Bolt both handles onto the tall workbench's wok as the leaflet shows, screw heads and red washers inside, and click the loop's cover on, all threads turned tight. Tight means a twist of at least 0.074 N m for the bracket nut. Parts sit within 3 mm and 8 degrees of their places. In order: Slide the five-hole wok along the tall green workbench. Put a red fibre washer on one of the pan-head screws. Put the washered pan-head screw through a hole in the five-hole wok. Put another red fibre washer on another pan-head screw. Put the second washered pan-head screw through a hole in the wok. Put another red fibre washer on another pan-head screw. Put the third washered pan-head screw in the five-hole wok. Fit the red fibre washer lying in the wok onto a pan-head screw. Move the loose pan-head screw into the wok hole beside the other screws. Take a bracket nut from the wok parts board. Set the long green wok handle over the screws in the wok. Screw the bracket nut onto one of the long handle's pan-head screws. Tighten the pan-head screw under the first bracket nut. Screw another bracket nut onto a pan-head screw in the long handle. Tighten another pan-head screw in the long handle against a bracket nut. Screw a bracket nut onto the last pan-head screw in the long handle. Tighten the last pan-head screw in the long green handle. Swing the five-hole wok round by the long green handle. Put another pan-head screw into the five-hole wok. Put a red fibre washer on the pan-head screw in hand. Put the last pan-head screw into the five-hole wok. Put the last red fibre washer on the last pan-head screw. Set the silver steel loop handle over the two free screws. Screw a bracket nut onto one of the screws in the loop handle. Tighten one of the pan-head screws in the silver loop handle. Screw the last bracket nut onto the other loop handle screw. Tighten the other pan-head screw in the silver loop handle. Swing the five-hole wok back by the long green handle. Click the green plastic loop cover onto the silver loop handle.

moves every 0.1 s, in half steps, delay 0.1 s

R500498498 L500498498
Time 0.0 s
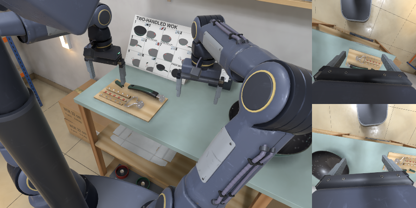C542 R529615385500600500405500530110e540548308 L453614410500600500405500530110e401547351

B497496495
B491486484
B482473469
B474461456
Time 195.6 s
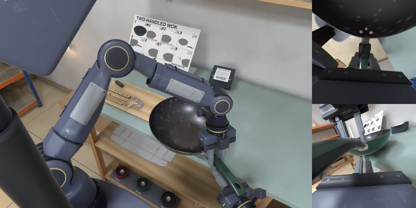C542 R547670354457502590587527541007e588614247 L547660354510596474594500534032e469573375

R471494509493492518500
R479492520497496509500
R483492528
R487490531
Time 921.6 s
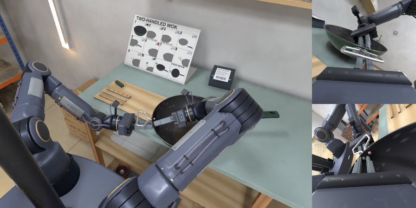C542 R495664402406535495517557580014e547592346 L493667402599500489489471405007e373626434

R500498498613458504500e532538476
R500498498613458506500
R500498498613458506500
R500498498611458505500
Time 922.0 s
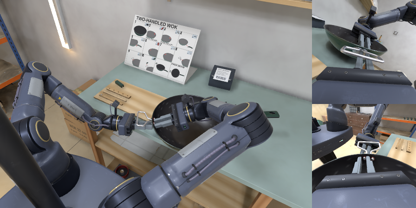C542 R495664402406535495488481597014e553599340 L493667402599500489489471405007e373626434

R500500498613458504500
R500500498611458505500
R497498496611458505496
R498498498615458506500e521556480
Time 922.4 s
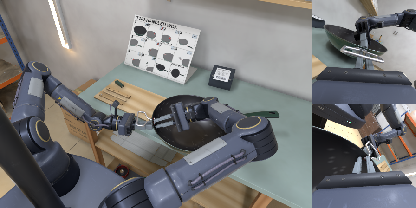C542 R495664402406535495467419549014e558607336 L493667402599500489489471405007e373626434

R500498498590466504500
R500500498547482502500
hold
hold
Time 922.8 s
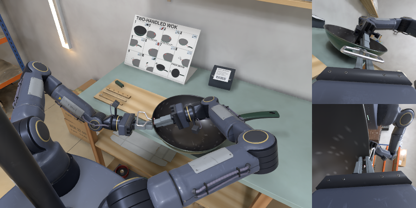C542 R495664402406535495466407486010e561615333 L493667402599500489489471405007e373626434

hold
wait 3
R496500499
R491502497 L504496499
R487502498 L508494499
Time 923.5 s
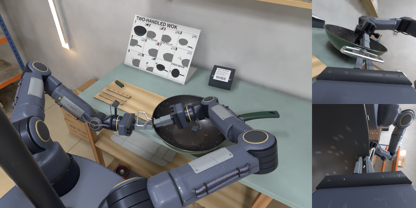C542 R495664402406535495466407486010e561615333 L493667402599500489489471405007e373626434

R487502496 L510492498
R489502498500500500490
hold
hold
hold
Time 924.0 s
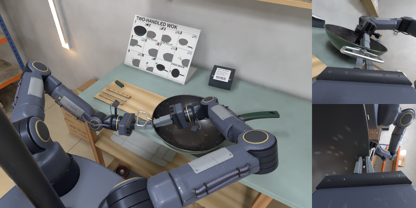C542 R494664402406535495466407486010e561615333 L493667402599501489490471405007e373626434

hold
hold
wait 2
R489504496469510497500
R489504496437522497500
